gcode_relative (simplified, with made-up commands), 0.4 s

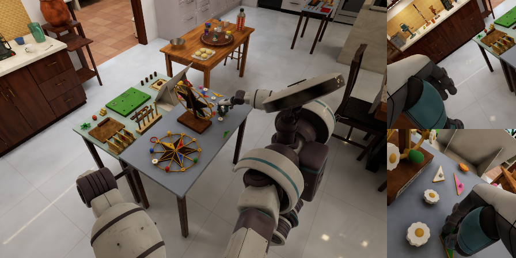R 643 -552 826, 5 -1 -100, 100 -8 5, 1, tips 21 48 153, 34 69 155, 9 69 154. L 463 583 1335, 4 0 -100, -100 0 -4, 50, tips 21 -23 153, 34 -93 155, 9 -93 155. Base. Camera -61 690 2085, 44 -54 -71, -79 -62 -2

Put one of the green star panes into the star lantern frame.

T1 G91 G1 X-13.9 Y2.9 Z31.5 A0.2 B-0.3 C2.0 S0.0
T1 M100 (thumb) 0.0 -1.4 0.1
T1 M100 (middle) -0.7 0.9 0.9
T2 G91 G1 X0.0 Y0.0 Z0.0 A0.0 B0.0 C0.0 S50.6
